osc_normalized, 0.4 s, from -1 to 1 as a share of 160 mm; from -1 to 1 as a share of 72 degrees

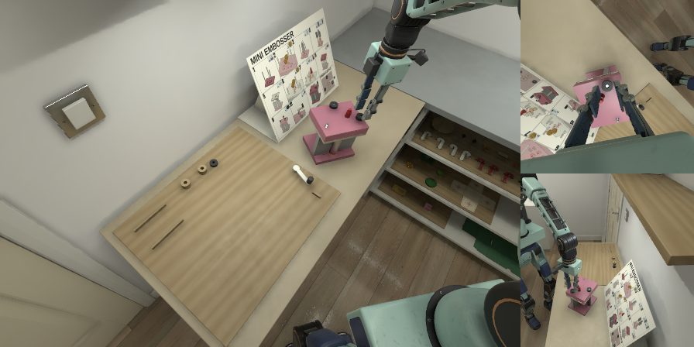R 604 -78 193, 1 0 -100, -99 -11 -1, 33. Base. Camera 68 356 743, 54 -14 -83, -18 -98 4

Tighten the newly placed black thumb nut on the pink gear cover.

[0.002, 0.002, 0.027, -0.002, -0.003, 0.693, 0.53, 0.000, 0.000, 0.000]
